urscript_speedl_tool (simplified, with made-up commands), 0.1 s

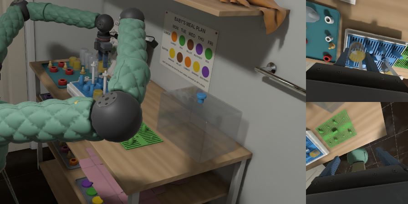R -43 485 1225, 0 100 0, 31 0 -95, 110. L -195 634 1762, -1 100 0, 52 1 -86, 47. Camera 798, 4 42 90, 99 -10 0

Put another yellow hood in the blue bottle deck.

right: speedl(in_tool([0.000, -0.001, 0.000, 0.00, 0.00, 0.00]), a=5)
right: rq_move(0)
left: speedl(in_tool([0.022, 0.225, -0.024, 0.00, 0.00, 0.00]), a=5)
left: rq_move(169)
